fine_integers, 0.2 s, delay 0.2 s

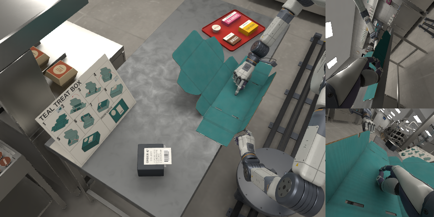R 397 -82 833, 3 26 -97, 17 95 26, 0, tips 33 78 95, 29 109 121, 5 40 64, -10 37 59, -22 37 54. L 268 238 851, 51 -33 -80, -19 86 -48, 0, tips 33 -78 94, 29 -110 121, 6 -40 64, -10 -37 59, -22 -37 55. Base. Camera 229 964 2010, 31 -50 -81, -85 -53 0
39727,-8242,83264,2769,30916,4136,0,3302,7817,9478,2895,10948,12107,549,3983,6435,-993,3738,5868,-2209,3738,5436,26780,23771,85110,-4312,25653,-5935,0,3253,-7782,9436,2863,-10996,12140,573,-4014,6386,-1004,-3740,5862,-2228,-3749,5482,0,0,0

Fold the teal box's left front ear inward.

39473,-8728,82243,2688,30981,3451,0,3276,7818,9465,2854,8843,12560,543,4007,6480,-997,3743,5862,-2192,3740,5426,32598,21464,86954,-3927,25818,-5960,54,3248,-7768,9450,2851,-10944,12119,569,-4011,6441,-1007,-3742,5853,-2211,-3752,5473,0,-4,0
